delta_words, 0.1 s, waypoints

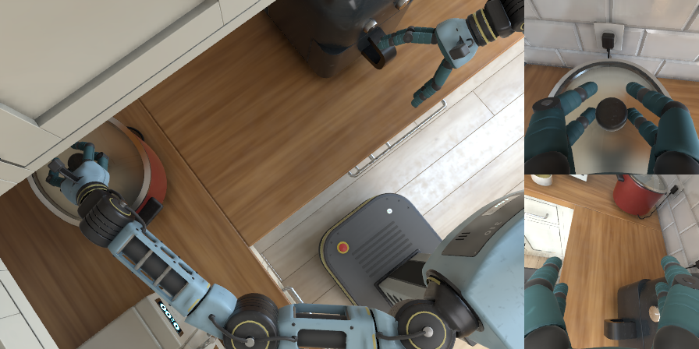R 261 793 331, -74 63 -25, -57 -37 73, 112, tips 19 -66 131, 19 66 131, -19 66 131, -19 -66 131. L -398 852 166, -56 57 60, 72 -1 69, 32, tips 19 24 131, 19 -24 131, -19 -26 132, -19 26 132. Camera 1096, -1 99 16, 100 1 0

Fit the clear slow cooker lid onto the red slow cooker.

R away 1 tipaway 0 L down 1 away 1 tipaway 0 open 38t500520500i500480500m500518492r500481492
